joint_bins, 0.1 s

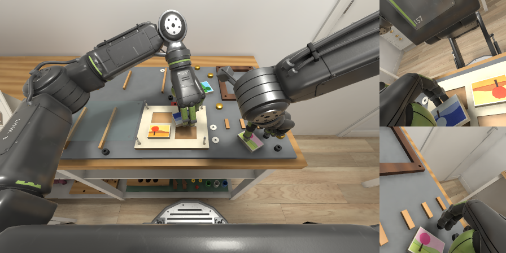R joints 143 25 -129 139 100 -84 154, 325 -192 63, -1 -1 -100, 50 -87 1, 53, tips 15 13 124, 24 81 126, 6 81 125, -10 40 66, -22 39 60. L joints 86 17 -74 83 122 -103 -84, 385 16 67, 0 0 -100, 93 37 0, 41, tips 15 -18 124, 24 -74 125, 6 -74 125, -10 -42 56, -22 -41 51. Torso joints 270. Base. Head 0 54. Camera 95 -1 409, 59 0 -81, 0 -100 0

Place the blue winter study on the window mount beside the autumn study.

128 128 128 128 128 128 128 141 128 128 128 128 128 128 128 128 128 128 128 128 128 128 128 131 126 122 130 133 127 118 71 128 128 128 128 128 128 128 128 128 128 128 128 128 128 128 128 128 128 128 128 128
